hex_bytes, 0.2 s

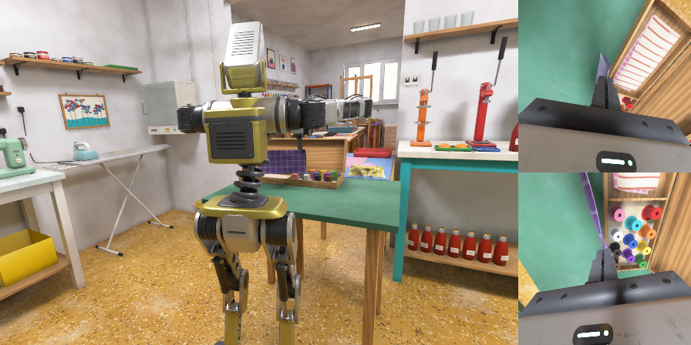R 192 203 1287, 5 99 11, 27 -12 95, 2. L 2 207 1341, 4 99 12, 27 -13 95, 2. Base. Camera 399, -1 23 97, 100 5 0

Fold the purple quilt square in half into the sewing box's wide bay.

96A8228017B67FC87DFE89628918047CF7F087AFB8800800800
